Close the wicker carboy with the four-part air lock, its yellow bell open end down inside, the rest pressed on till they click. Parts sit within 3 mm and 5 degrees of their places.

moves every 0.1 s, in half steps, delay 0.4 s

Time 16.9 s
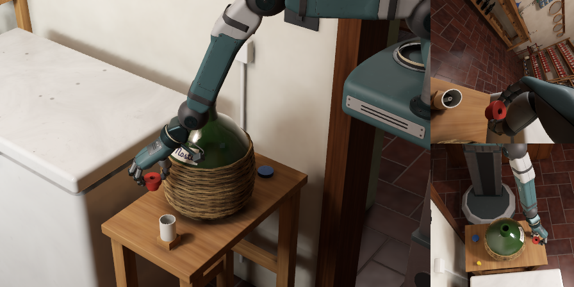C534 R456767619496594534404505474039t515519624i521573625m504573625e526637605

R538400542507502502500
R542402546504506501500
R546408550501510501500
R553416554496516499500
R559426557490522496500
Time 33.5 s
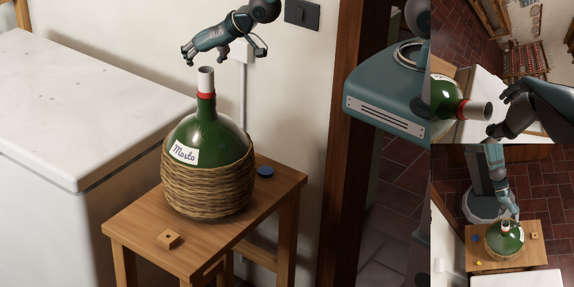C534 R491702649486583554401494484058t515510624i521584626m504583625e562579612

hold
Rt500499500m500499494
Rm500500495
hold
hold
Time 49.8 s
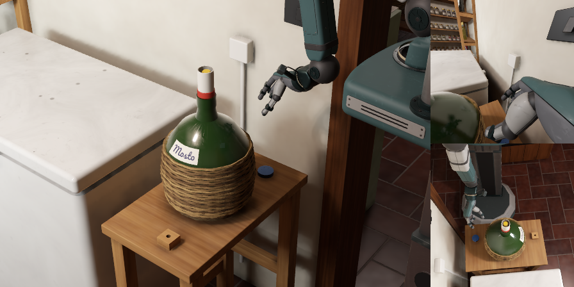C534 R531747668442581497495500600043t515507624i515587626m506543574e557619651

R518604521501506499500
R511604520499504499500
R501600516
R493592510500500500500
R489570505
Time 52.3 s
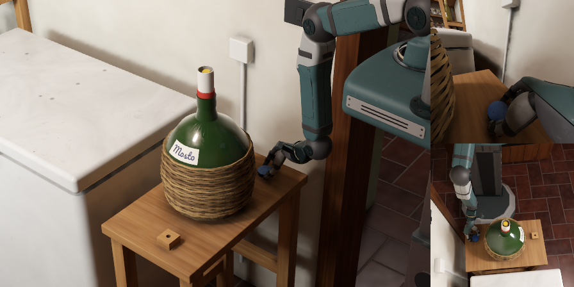C534 R534809679442582501503500600029t515516624i515578626m506543574e564680653

R497438500m500500497
R496418499500498500500t500511499i500490499m500500497
R492404497i501490499m500500497
R489398494500496500500m500500497
R487396493500496500500m500500497
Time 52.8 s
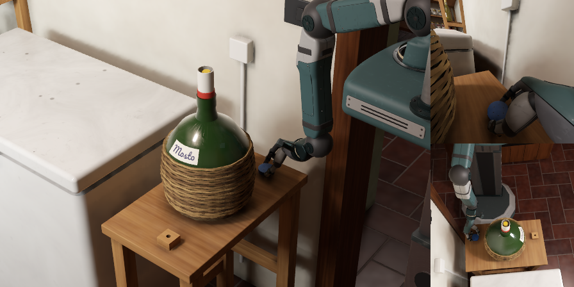C534 R534805679443582501503500600027t515517624i515575625m507543572e563676655

R485394490500494500500
R480394488500494500500i501489498m500500497
R478396488500494500500
R476398487501494501500
R475398486501492501500t501511498m500501498
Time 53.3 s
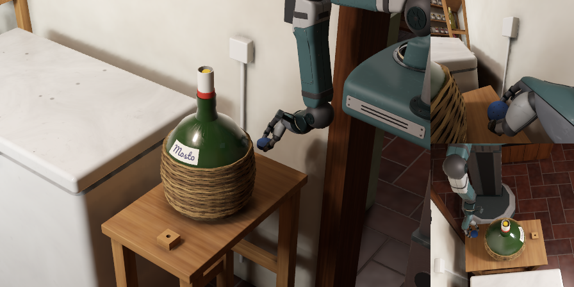C534 R533780678443582500501500600026t515518624i515576626m507543568e559652658

R472398483500492500500
R469398480500490500500
R466400480500490500500
R464402477500490500500
R461404474499490501500
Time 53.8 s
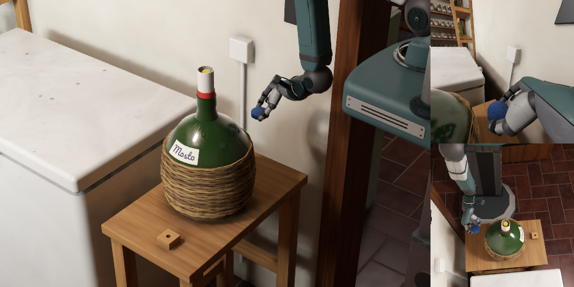C534 R528753675443582498495499600027t515518624i516575625m507544564e557624653

R457406473499488501500
R452408468500488500500
R447412465500486500500
R441422460499484501500
R433432454499484501500
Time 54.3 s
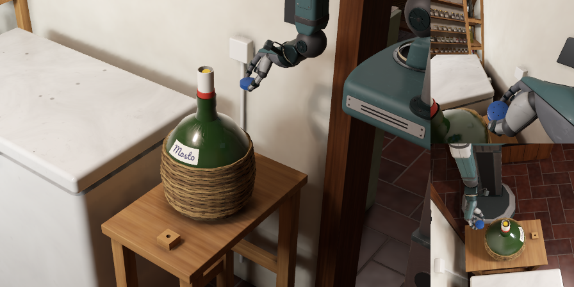C534 R519726669443582493487499599027t515518624i516575625m507545563e560598640

R426452449499482501500
R427472448499482501500
R441490457499486501500
R458502468500490500500
R478504483499494499500
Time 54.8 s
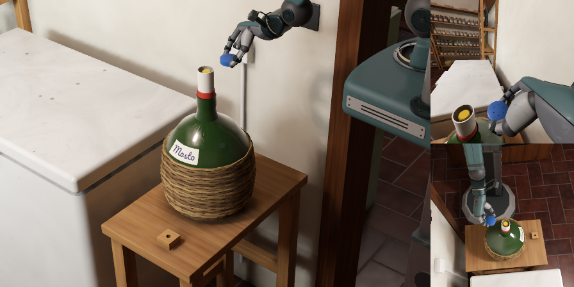C534 R505705660444582486474499597027t515518624i516575625m507545563e567580623

Rt502511499m500501499
hold
hold
R499510499496502501500
R499520499493506501500
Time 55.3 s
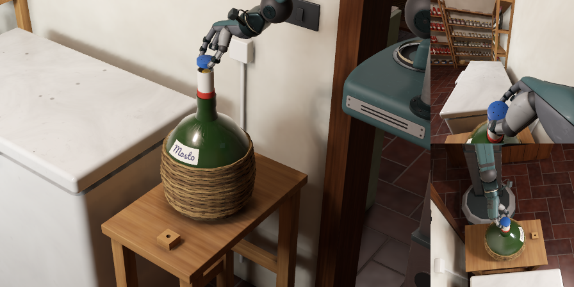C534 R492702650447582479463500593027t515518624i516575625m507545563e563580618

R500522500
R501520501
R501518501
R500516500
hold
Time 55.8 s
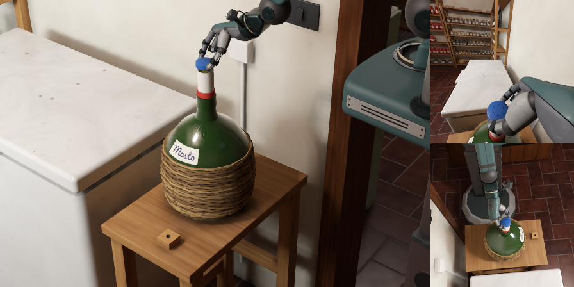C534 R492703650446581478465503594027t516518625i516575625m507545562e562581618

R500504500
hold
hold
Rt500509499i500493499
Rt500503500i500498500
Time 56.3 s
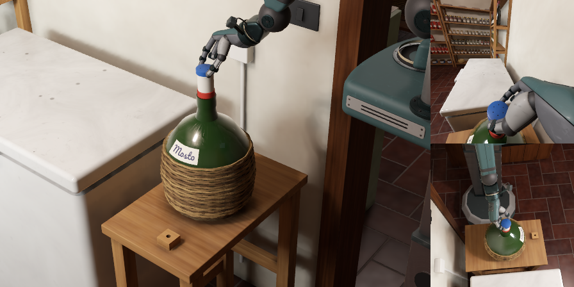C534 R492708650445581477466503594027t516518625i516575625m507545562e559584620

Rt500499500i500501500
Rt500497500i500503500
Rt500495500i500505500
Rt499492500i500508500m500499505
Rt499495500i500506500m500499506
Ri500503500
R500496500m500500506
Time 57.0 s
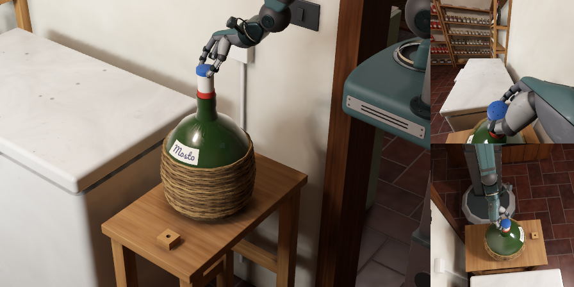C534 R492708650446581477466503594030t516516625i515577625m507545562e559584620

R500480500m500500505
R501462499m500499505
R504460496502494490500
R506472492503488480500
R506484492505484476500
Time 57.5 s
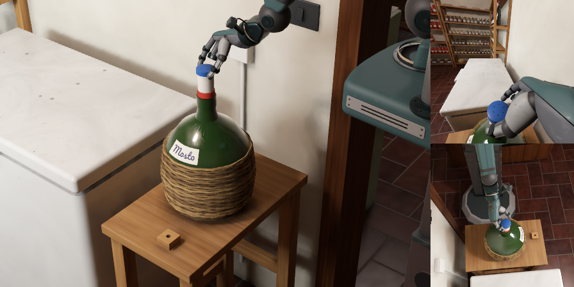C534 R492708650446581477466503594039t515510625i515584625m507544569e559584620

R504492490505482476500
R504496490505480476500m500500501
R507496490505480476500
R506496492506478477500
R504496490506478480500
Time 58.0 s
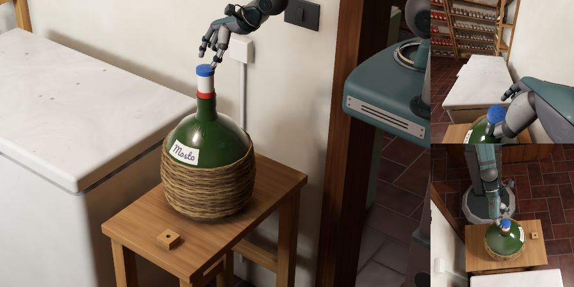C534 R493700649456587475459506591039t515510625i515584625m507543574e566577616

R504498490507476482500
R506498492507476482500
R504500493507476485500
R503504492506476486500
R502516493506480489500
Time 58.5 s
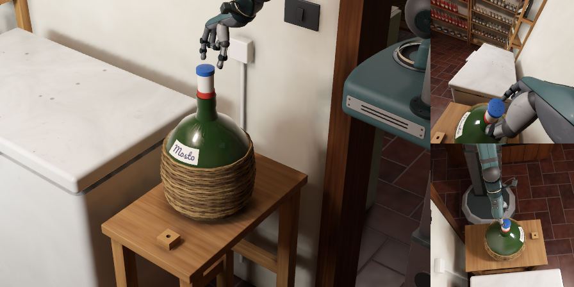C534 R496700646480594474444511582039t515510625i515584625m507543574e568575614

R501526496504488493500
R504532493501494496500
R506532492
R510542485499498499500
R509550483
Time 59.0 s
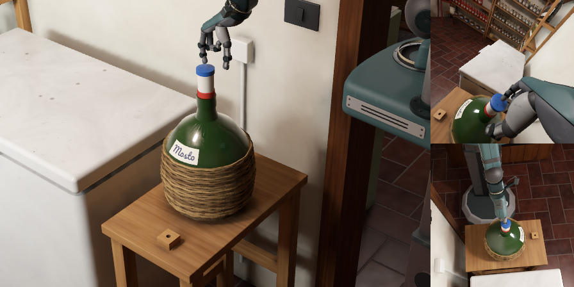C534 R497701644499597477430515570039t515510625i515584625m507543574e567576613

Ri500502501
R506546483
R494502503499500499500i499502502
hold
R490506498
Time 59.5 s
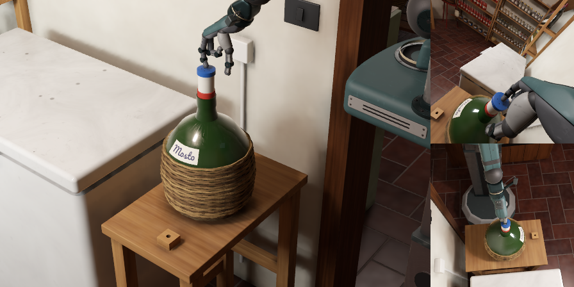C534 R498704644496598481427510568038t515510625i515583624m507543575e565577614

Ri500499500
hold
R496506496
R499504496i501498500
R500502494
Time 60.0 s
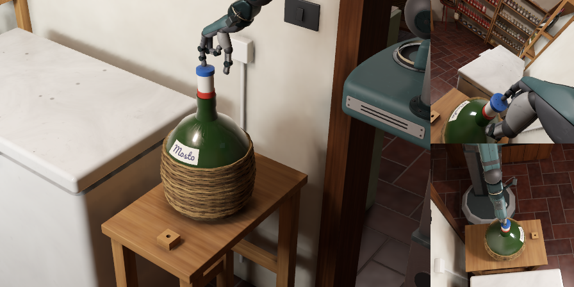C534 R497704646494598483427507567039t515510625i514585626m507543575e566577614

R500500494
Ri501498500
hold
Ri501498500
R497496500497500497500t500502500i501496500m500500499
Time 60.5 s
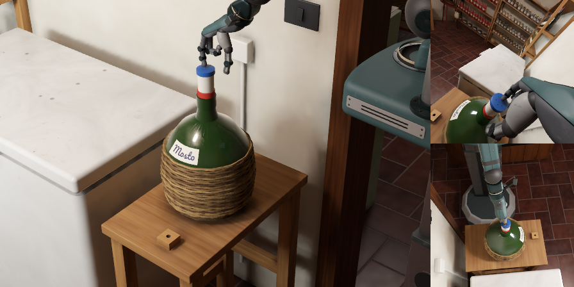C534 R497703645495598482427509567039t515510625i515585625m507543575e566577614

R493486501496500496500t500506500i500493500m500500497
R484486510501500501500t500511499i500489499
R476496521508498511500t500499500i500502500m500500501
R476514524511496514500i500506500
R481530518510496510500
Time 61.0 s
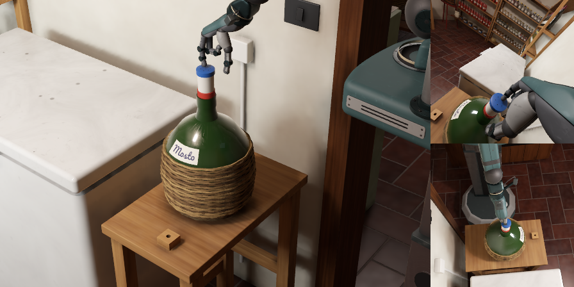C534 R497703645497598482427510567038t515510625i515583625m507543574e566576614

R489534511506498506500
R496528504
R500516500
R500506500
hold
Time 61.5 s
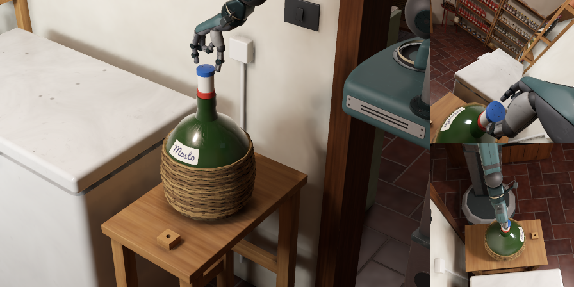C534 R492704649491599487425502566036t515511625i515583625m507543574e563579616

Rt500502500i500498500
Rt500505500i500495500
hold
Rt500504500i500495500
Rt500503500i500495500
Rt500504500i500495500
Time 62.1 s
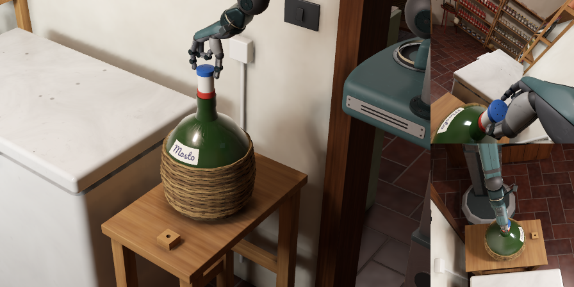C534 R491709650490599488425500566037t515511625i515583625m507543574e560582618

Ri500495500
Rt500502500i500498500
Rt500506499i500495499m500500498
Rt501510498i501491498m500500497
hold
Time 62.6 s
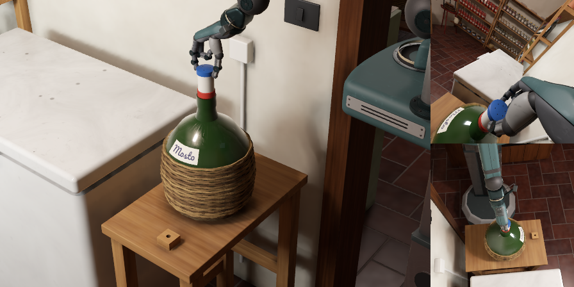C534 R491709650490599488425500566029t515516625i515576625m507543574e561582618

Rt500511498i501489498m500500497
R500496500i501489499m500500497
Rm500500497
Rt501511499m500500497
hold
Rm500500497
hold
Rm500500497
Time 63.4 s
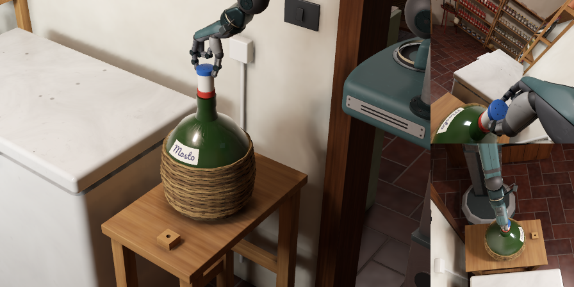C534 R491708650490599488425500566027t515518624i515575625m507543569e561582617

R501502501t501510498
Rt500505499i500495499m500500499
R500502500t500499500i500501500m500500501
Rt500498500i500503500m500500502
Rt500496500i500504500
Rt500489500i500511500m500500503
Rt500489500i500511500m500500505
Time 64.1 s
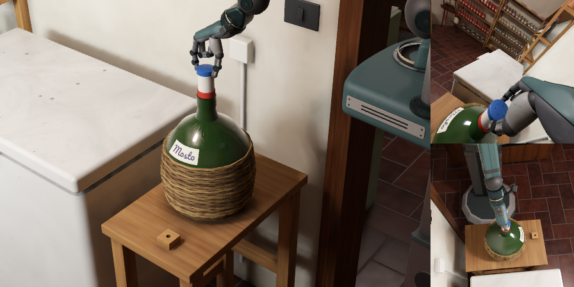C534 R491708650490599488425500566027t515517624i515575625m507544564e561582618

Rm500500506
Rt500497500i500503500m500500505
Rm500500504
hold
R503500500497506503500
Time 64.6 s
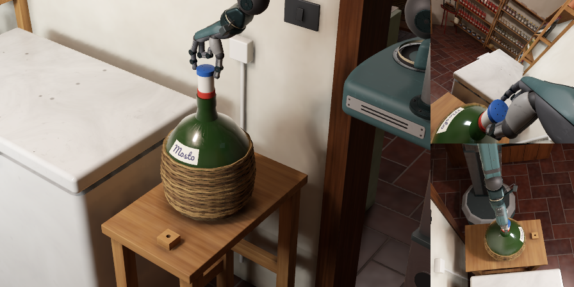C534 R491709650490599488425500566041t515508625i515585626m507543568e560582618

R504500501491514508500
R506500503490522513500
R508500503487526515500
R508502503486528517500
R508502503487526518500
